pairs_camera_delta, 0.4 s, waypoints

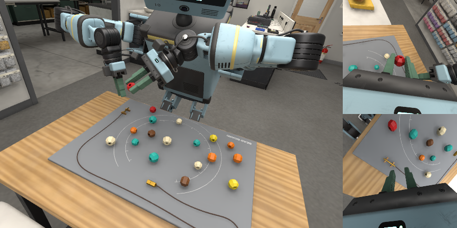R -199 -84 747, 15 93 34, 53 21 -82, 26. L -122 -87 578, -82 57 6, -46 -72 52, 26. Base. Camera 475, 11 -82 -56

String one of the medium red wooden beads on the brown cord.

R: position x=+2 y=+15 z=+23 rotation rx=+10.1 ry=-32.4 rz=-1.4 | L: position x=-1 y=+1 z=+0 rotation rx=+0.2 ry=+0.1 rz=-0.1 grip=-25 | base forward=+0 left=+0 turn_left=+0.0
